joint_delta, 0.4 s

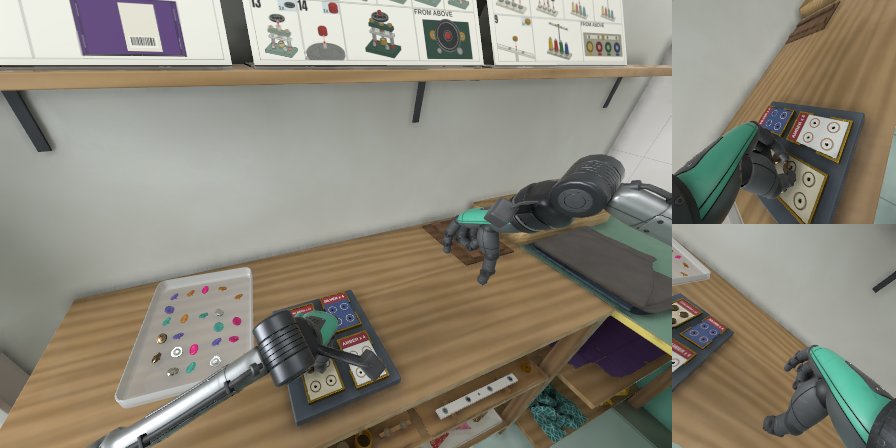R joints 52 76 -36 119 72 -69 23, 491 -288 201, 0 -1 -100, 97 26 0, 49, tips 15 3 125, 15 91 125, 6 43 74, -10 40 66, -22 39 60. L joints 40 25 -60 119 16 -85 48, 422 -23 43, 1 -1 -100, -94 34 -1, 7, tips 15 -32 125, 15 -63 126, 7 -44 72, -10 -41 64, -21 -39 58. Torso joints 248. Base. Head -6 26. Camera 145 -10 521, 83 -9 -54, -10 -99 1

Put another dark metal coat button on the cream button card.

R500500500500500500500501t500500500i500500500m500500499r500500499l500500500 L500500499499502499499505t500504500i500496500m500500500r500500500l500500500 B500500500
